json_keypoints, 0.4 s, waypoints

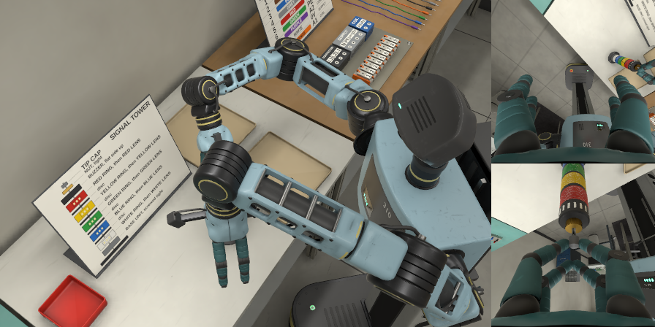R 430 -189 292, -14 63 -76, -98 -22 0, 11, tips 18 -12 131, 19 15 131, -19 5 131, -19 -7 130. L 469 99 516, 0 0 -100, 0 -100 0, 112, tips 19 66 131, 19 -66 131, -19 -66 131, -19 66 131. Base. Camera 517 513 1331, -11 -57 -81, -98 19 0
{"right": {"points": [446.8, -264.4, 383.5, 445.0, -185.5, 291.7, 415.1, -192.1, 291.7], "thumb": [18.2, -12.2, 131.3], "index": [18.6, 14.7, 130.7], "middle": [-18.6, 5.3, 130.6], "ring": [-18.6, -7.4, 130.5]}, "left": {"points": [468.8, 98.7, 635.6, 468.6, 32.8, 515.6, 468.6, 164.5, 515.6], "thumb": [18.6, 66.1, 131.0], "index": [18.6, -66.1, 131.0], "middle": [-18.6, -66.1, 131.0], "ring": [-18.6, 66.1, 131.0]}, "base": [0.0, 0.0, 0.000]}

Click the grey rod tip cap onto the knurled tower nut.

{"right": {"points": [447.2, -264.2, 374.8, 440.3, -186.6, 283.0, 420.8, -190.9, 283.0], "thumb": [18.2, -8.3, 130.1], "index": [18.6, 9.2, 128.7], "middle": [-18.6, 1.1, 128.6], "ring": [-18.6, -3.0, 128.8]}, "base": [-0.2, -0.1, 0.000]}
